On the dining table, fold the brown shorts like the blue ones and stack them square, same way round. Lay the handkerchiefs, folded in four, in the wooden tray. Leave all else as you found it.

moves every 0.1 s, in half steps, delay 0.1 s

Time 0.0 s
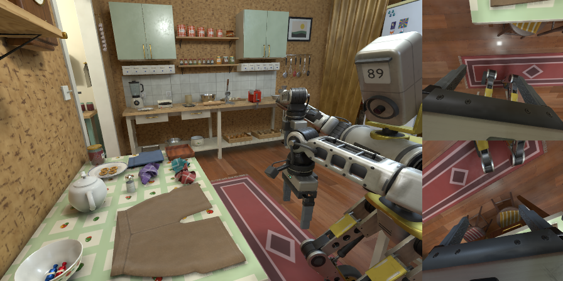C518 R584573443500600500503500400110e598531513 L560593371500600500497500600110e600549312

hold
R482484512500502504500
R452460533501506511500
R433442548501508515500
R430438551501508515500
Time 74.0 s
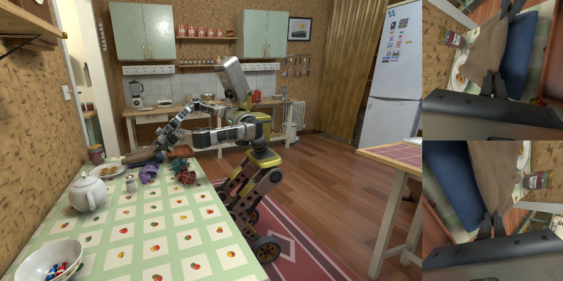C518 R399610574430568478436427477007e470550646 L410610543423561521564573524006e489567471

R521522509504500491500 L520522507501500490500
R512514505 L512514505
L505506502
hold
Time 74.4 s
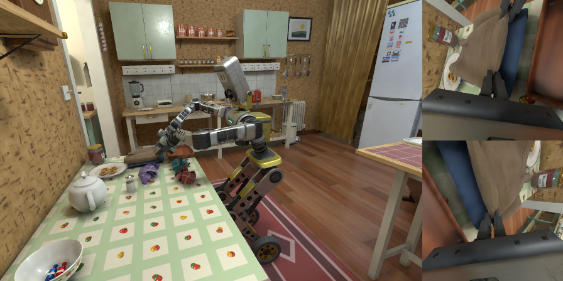C518 R402614575433572480432430475007e470550647 L413613545426564521568570524006e489568471

hold
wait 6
R508502502 L507502501
R514506504 L513506502e500498500
R515508503 L515508503e503498494
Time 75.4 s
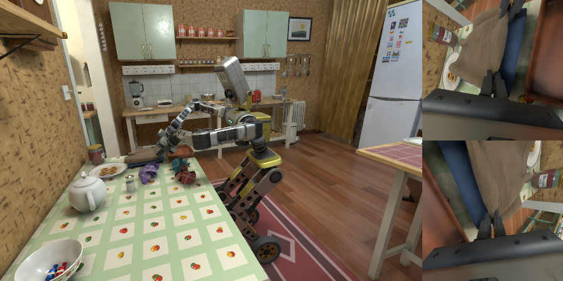C518 R403614576433572480432430475007e470551647 L414613545426564521568570524006e489568471

R515508503 L514508501e503502494
L510506501e500502500
hold
hold
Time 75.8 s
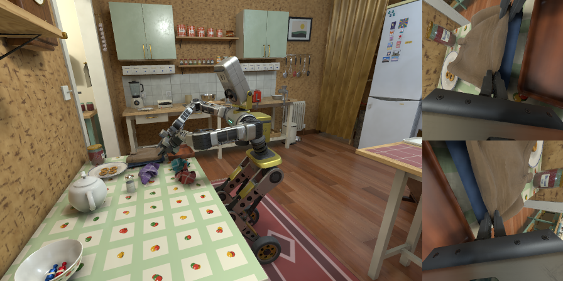C518 R405615576433572480433430475007e471551649 L416615545426564521567570524006e489568470

hold
R495496498 L495496498502500499510
R491490496500500500513 L491490496502500499514
R491490496 L491490496
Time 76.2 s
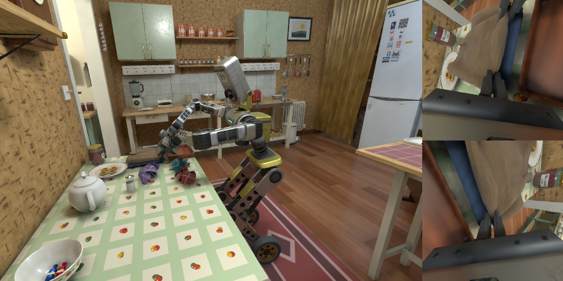C518 R405614576433572480433430475008e471551648 L415614545426564522568569525018e489568470

R495494498500500500510 L495492498500500500511
R496496500 L496496500
R499494498 L498494501
R510486501499500498500 L509486504
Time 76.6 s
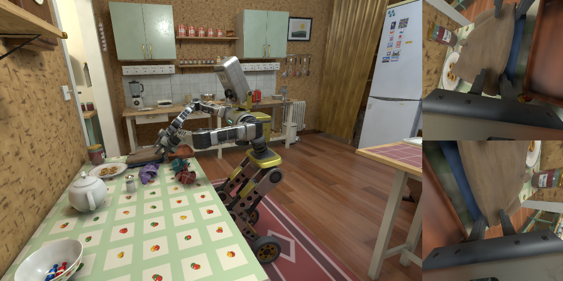C518 R403613576433572480432430475030e470550648 L414613545427564522568569525031e489567470

R519476506501500497500e511480512 L520476507499500498500
R525472509501500497500e514476513 L527472508501500497500
R527472508503500496500 L526472506503500496500
R525474509 L524472507
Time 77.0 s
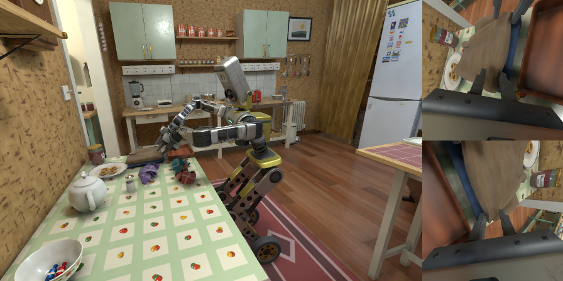C518 R408609577435573480431432475030e472547650 L419608546427565522569568525031e490565469

R523472508503498496509 L523470506500498496500
R514470504507488492500 L518472495501490488500
R503464501514478488513 L508470482501484481504
R497464499517474486500 L506470477504480478500
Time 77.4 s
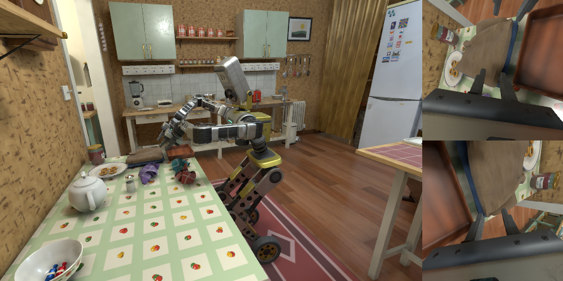C518 R412602578439577479430436468048e475544652 L423602546431569519572564529031e490561469

R496464497518472488509 L507470476503478476500
R496464497517470489500 L510470476503478476500
R496462497516470487509 L508470477501480477504
R497464499517472486500 L508470477501480477500
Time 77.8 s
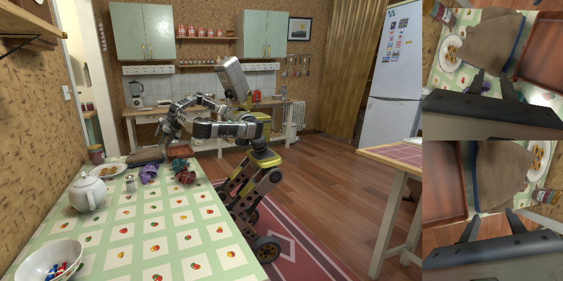C518 R411594578451585478433448447066e476539651 L424595540441580511576550541039e490555470

R497462499518472488509 L507470476503478476503e501470511
R497462499518472488500 L507468476504478478500
R497462499517470486509 L508468477502478478500
R497464499517470486500 L510468476501480477500
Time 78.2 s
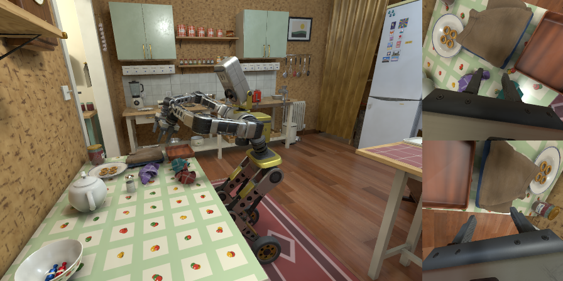C518 R410586577465592481442462428084e474537646 L426589535455589504576536554042e490549473

R496466502516472487509 L510468476503480476504
R496464502517472489500 L509468479504478478500
R496462502518472488509 L509468479502478478500
R496462500518472488500 L508466477501480477500
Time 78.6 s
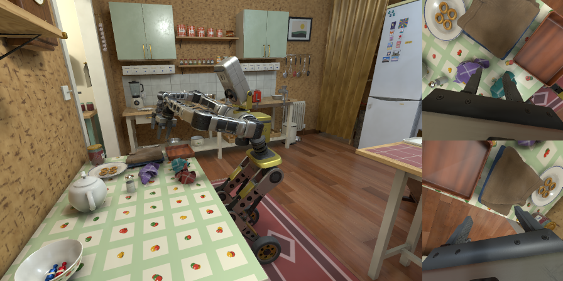C518 R410578578478596486456477413102e472535638 L428582530471596500572522566046e490545476

R496462500518472488509 L510466476501480477505
R496462502516472487500 L511468478501478477500
R496464502517474489500 L510470481502480478500
R498478501510484493500 L505480488502488487500
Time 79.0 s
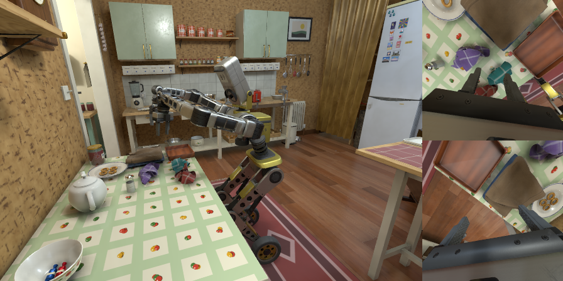C518 R409570578489599495473492404110e469532627 L430575526488599497563510577051e489542481

R500494500504494498500
hold
hold
L500502500500500500500 B500500501
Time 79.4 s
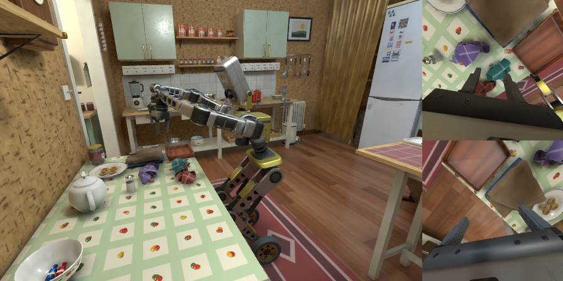C518 R409568578492600497478495403110e469531622 L430573525491600497561507579051e489541483

B500500510
L500500500 B500500525
R500500496 L501500497 B500500543
B500500557
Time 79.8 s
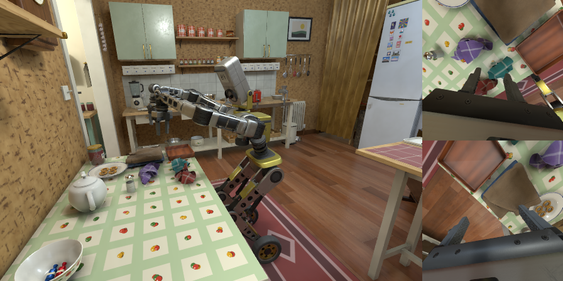C518 R408568571492600497483495402110e467531619 L432573519492600497557507582051e491541481

L501500497 B500500564
L501500497 B500500565
R500500500 B500500560
B500500549
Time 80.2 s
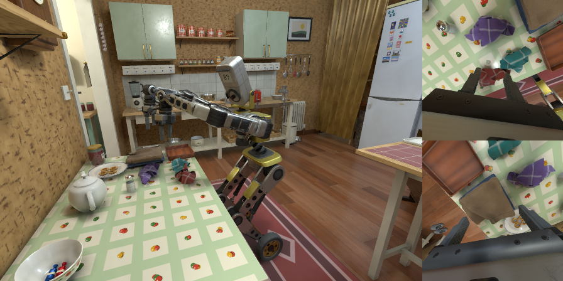C518 R409568543492600495501495400110e458531602 L443573496492600496541507591051e507541470

B500500533
R499500503 L497500504 B500500515
R497500504
hold
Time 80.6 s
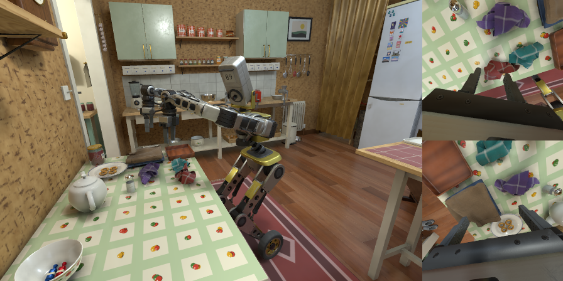C518 R411568530493600495510496401110e454531591 L448573486493600495533507594051e517541465

hold
L500500500
hold
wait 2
R518514495497514495493 L511504487505510504500
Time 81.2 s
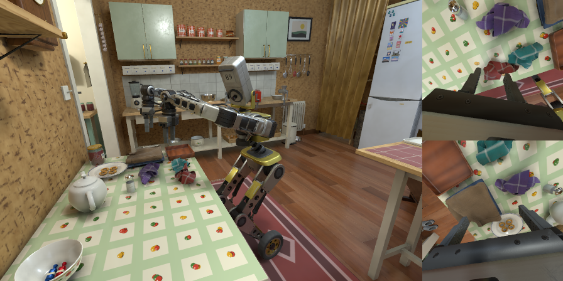C518 R411568531493600495509495401110e454532591 L448573487493600495533507594051e516541466

R538528491494526489486 L523506472511518508497
R546532489492532486500 L527508462515522510500
R545532487492532486493 L527508465513522511500
R543534488492532486500 L528508467512522509500
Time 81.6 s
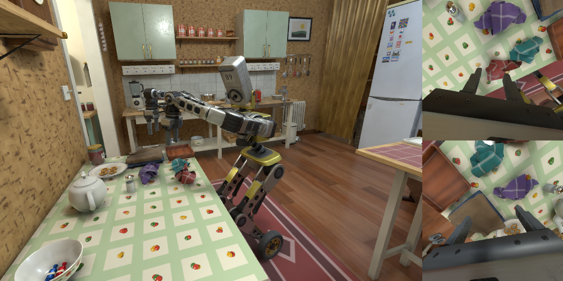C518 R418573529499600491490491401089e453533595 L452574481487599504545503589048e522544457

R545534487492532486493 L529506466512522509500
R543532488492532486500 L528506467515522510500
R543530488493532488493 L528508467515524510497
R545532487493532488500 L528508467512524509500
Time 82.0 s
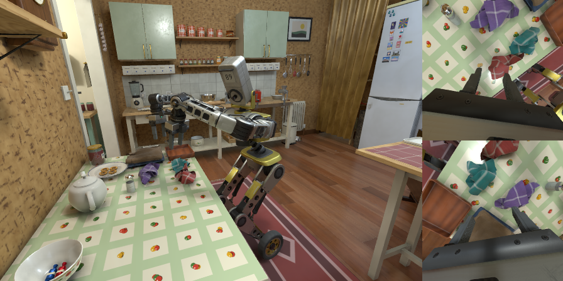C518 R427581526506599485466488407075e452535600 L458576474481597516559498581048e531549447

R543532488494532485492 L529506466512522509500
R543532488494532485500 L529506466513522511500e547518473
R543532486492532486493 L528506464513522511500
R543532486492532486500e499504519 L529506466512522509500
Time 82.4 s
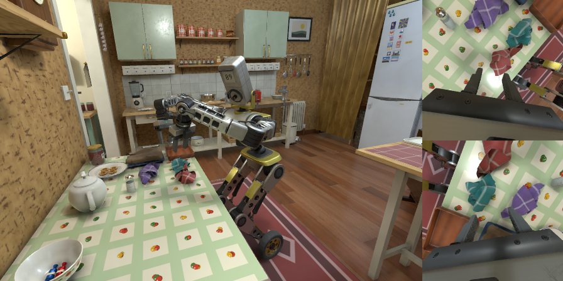C518 R437588523511597478444488418060e451537604 L464577466477593529572496569045e541555440

R542532489492532486493 L528506467514522509500
R543530488493532488500 L529508466514522509497
R543532486493532488493 L529506466513522511500
R541532487492532486500 L529506466513522511500
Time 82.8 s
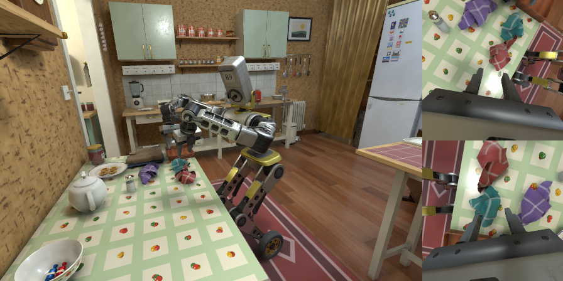C518 R446594520514594470425490434046e450538607 L470579459477588541583496556042e548559436

R541532487492532486493 L530506468512522509500
R541532487492532486500 L530504468512522509500
R543532486493532488493 L531506465512522509500
R541532487493532488500e503494501 L531506465513522511500
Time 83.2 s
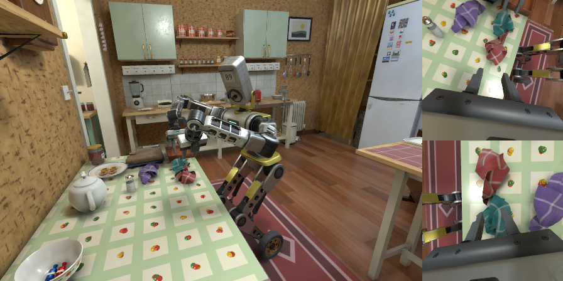C518 R455601517515591461411495454032e450540609 L477580452478582553591498541042e553563435

R539528488493530488500 L529506469512522509500
R523516492495518491500 L517502482507514505500
R508506498498506496500
L500500500
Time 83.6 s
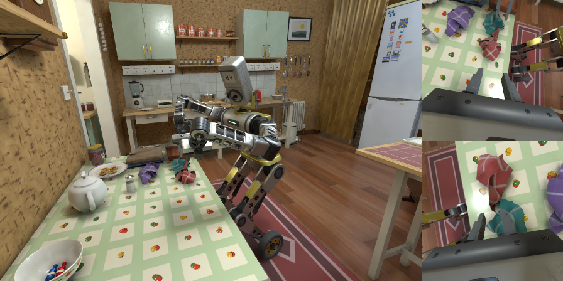C518 R461606515514588455405500470032e450539609 L481581446481576562596500530042e555565434

R500500500
R499502498
R502514492
R504526486
R505534484
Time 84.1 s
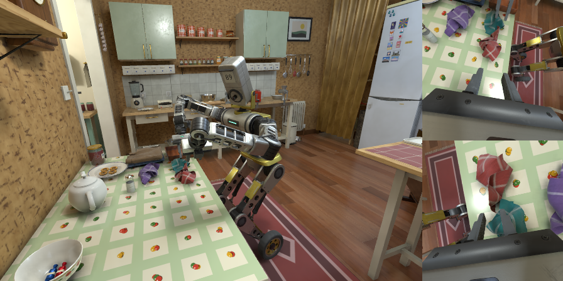C518 R461607514514588455405500470032e450539608 L481581446481577561595500530042e555565434

R505534484
R507534483
R506530486
R504520491
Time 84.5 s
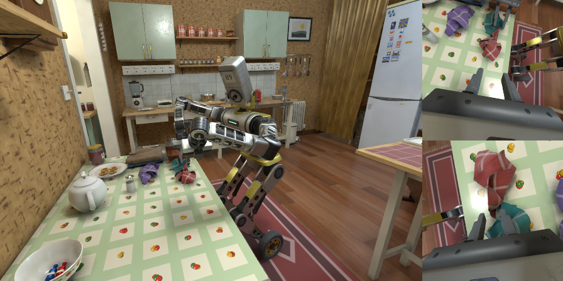C518 R462614510514588455405500470032e449542603 L481581446481577561595500530042e555565434

hold
hold
R500500500500500500484
hold
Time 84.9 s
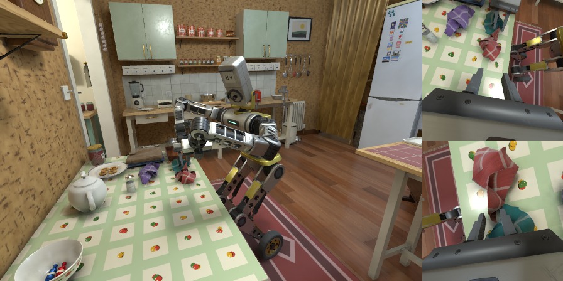C518 R463617509514588455405500470032e449543601 L481581446481577561595500530042e555565434

hold
hold
R500500500500500500484
hold
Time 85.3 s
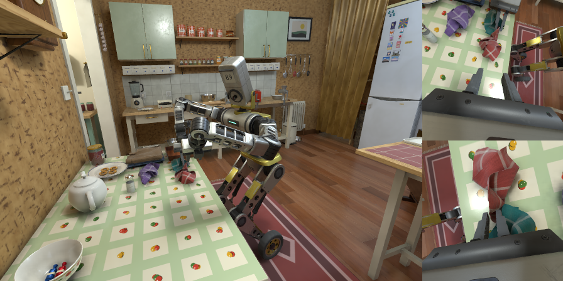C518 R463617509514588455405500470003e449543601 L481581446481577561595500530042e555565434

hold
hold
R500496500
R500484496
R502468492
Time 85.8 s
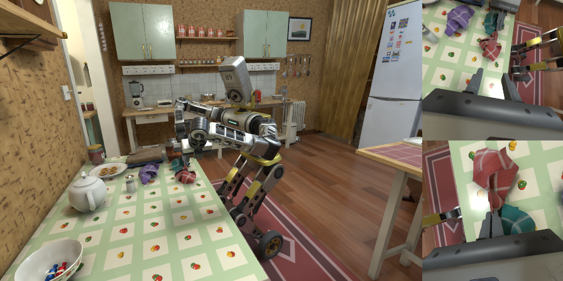C518 R463616509514588455405500470002e449543601 L481581446481577561595500530042e555565434

R503460489
R505460488
R505462488
R503464489e508478493
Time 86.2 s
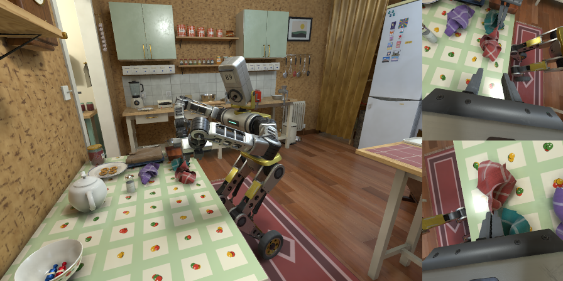C518 R464608507514588455405500470002e450540601 L481581446481577561595500530042e555565434

R501476493e506484494
hold
hold
hold
hold
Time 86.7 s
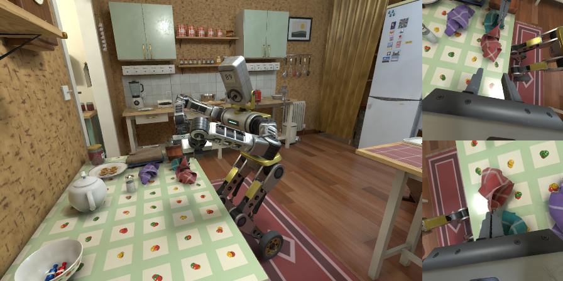C518 R464604506514588455405500470002e451537600 L481581446481577561595500530042e555565434

hold
R505474488500502504500 L501502497505500502500
R507448476502502508500 L502502492509500504500
R510434467504500512500 L503502489511500503500
R508436468502500512500 L504502491511500503500
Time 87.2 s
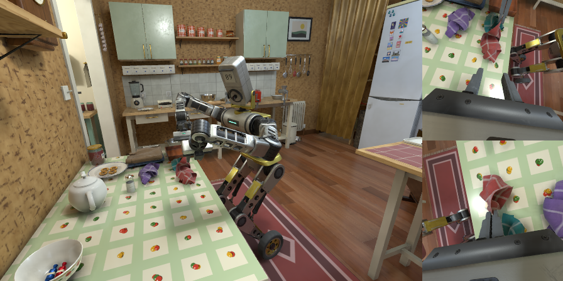C518 R465597502510589456404497471002e452534598 L482581445480574564595500530042e556566434

R508438468501500511500 L502504492511500503500
R508438468501500511500 L502502492511500503500
R508438468501500511500 L502502492511500503500
R509436470501502511500 L502502492511500503500
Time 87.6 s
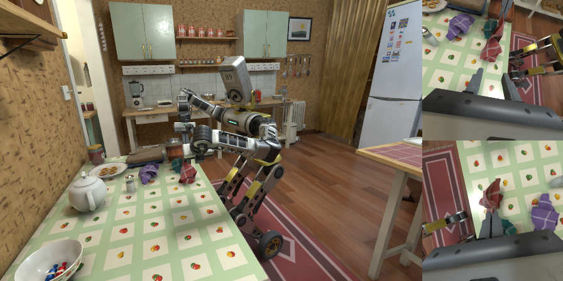C518 R466584496503591458405489470002e457527591 L482581444478568570595500530042e556568434

R509436470504502512500 L504502491511500503500
R507436471502500512500e535468468 L502504492511500503500
R505436475499500512500e535468477 L505504493512500505500
R501432481497500511500 L505506493512500505500
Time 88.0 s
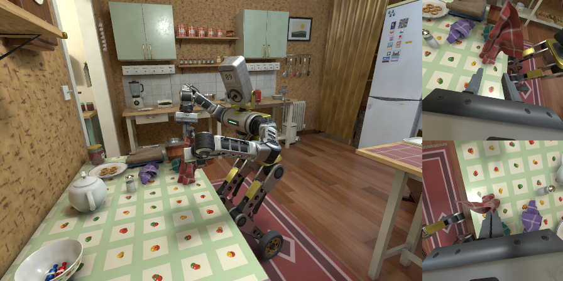C518 R468570489495591459406482471002e463520584 L483582442477561576595500530042e556569434

R502430483497500511500 L506506494514500504500
R500430484498500513500 L506506494514500504500
R500430484498500513500 L506506494514500504500
R500430484498502513500 L505506493514500504500
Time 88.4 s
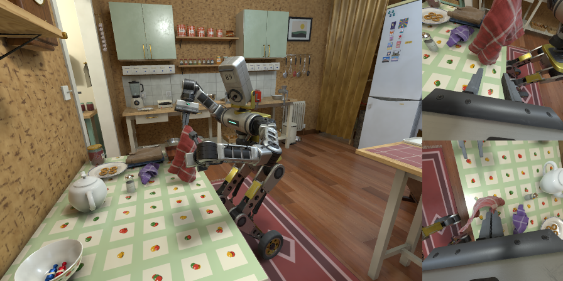C518 R468555486488590458408474471002e470515581 L484583440475553581595500530042e556572434

R500430484498502513500 L506506494514500504500e504504500
R502430483498500513500 L506506494512500505500
R502430483497500511500 L508506493512500505500
R500432484497500511500 L505506493514500504500
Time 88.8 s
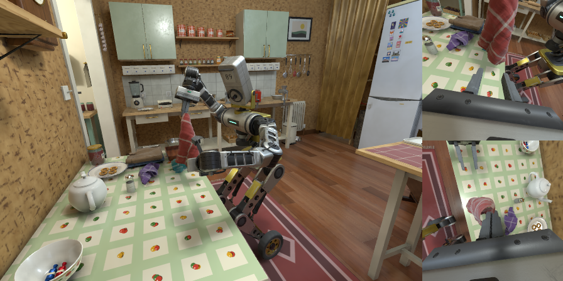C518 R468540482479588457410465472002e476511577 L485584439473544586595500530042e557573434

R500430484498500513500 L505506493514500504500
R501434486498500513500 L506504494514500504500
R501460490
R500486496 L502502499
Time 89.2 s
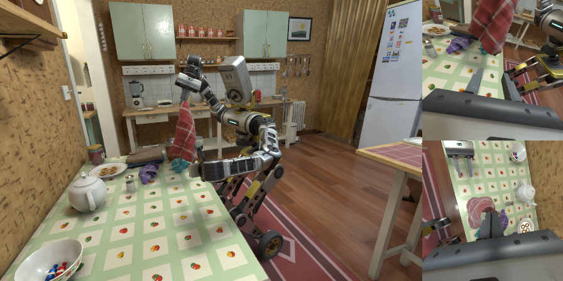C518 R469526479473585455413458473002e484509570 L487586438472534590595500530042e557576434

hold
L500500500
hold
R498500501
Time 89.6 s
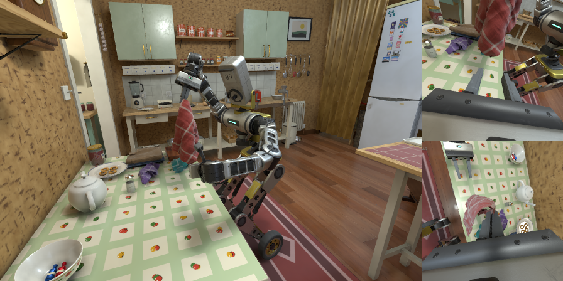C518 R469526479472585455414458473002e486508569 L487586438472534590595500530042e557576434

hold
hold
hold
hold
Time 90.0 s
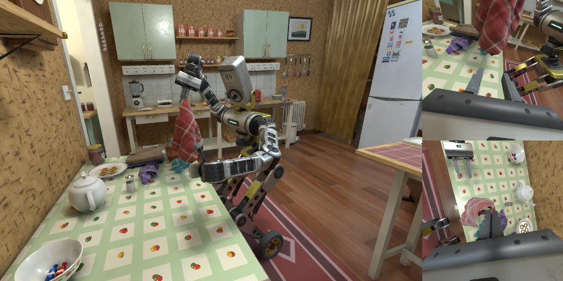C518 R468526479472585455413458473002e485508569 L487586438472534590595500530042e557576434

hold
hold
hold
hold
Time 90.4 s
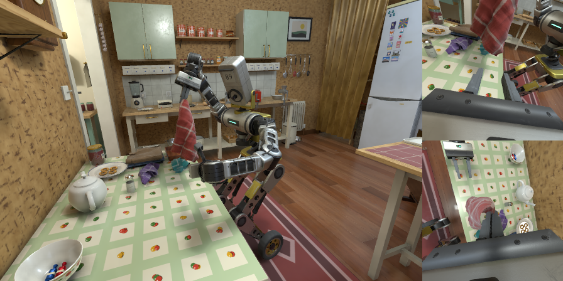C518 R468526479473585455413458473002e485508569 L487586438472534590595500530042e557576434

hold
hold
hold
hold
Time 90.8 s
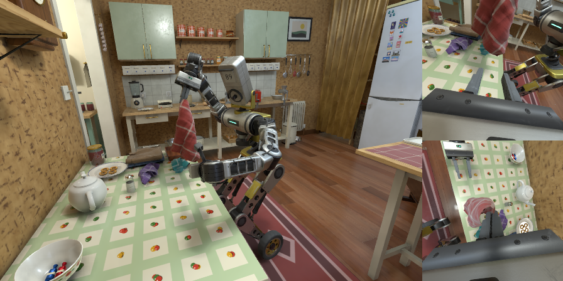C518 R468526479473585455413458473002e485508569 L487586438472534590595500530042e557576434

hold
hold
hold
hold
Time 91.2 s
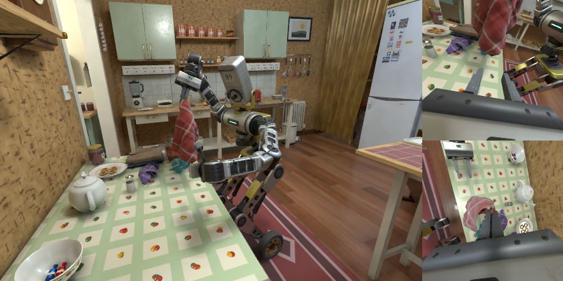C518 R468526479472585455413458473002e485508569 L487586438472534590595500530042e557576434

hold
hold
hold
hold
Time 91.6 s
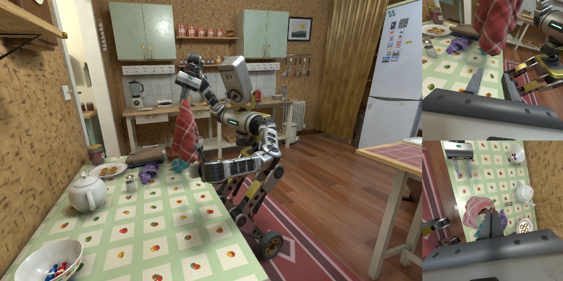C518 R468526479472585455413458473002e485508569 L487586438472534590595500530042e557576434

hold
hold
hold
hold
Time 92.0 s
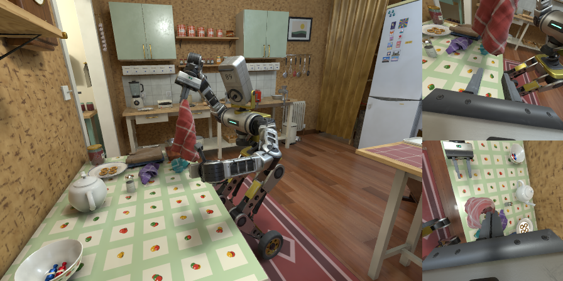C518 R468526479472585455413458473002e485508569 L487586438472534590595500530042e557576434

hold
hold
hold
hold
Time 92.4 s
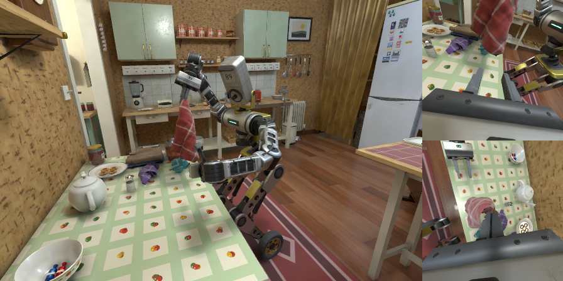C518 R468526479472585455413458473002e485508569 L487586438472534590595500530042e557576434

hold
hold
hold
hold
